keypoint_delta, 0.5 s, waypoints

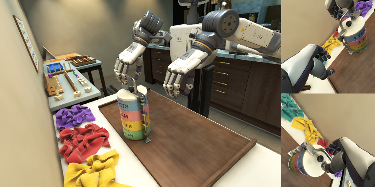R -60 204 565, -17 98 13, -71 -3 -70, 44, tips 15 17 124, 21 76 125, 4 77 125, -12 77 122, -27 78 109. L 105 220 445, -3 100 -2, 98 3 21, 36, tips 15 -21 124, 22 -72 125, 4 -72 125, -12 -73 122, -28 -74 110. Base. Camera 488, -4 43 90, 99 10 0

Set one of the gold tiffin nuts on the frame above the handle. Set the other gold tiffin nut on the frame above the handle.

R500369500503500503497500496t500501500i500500500m500500500r500500500l500500500 L500369500505500501496500500t500500500i500500500m500500500r500501500l500501500 B500500500
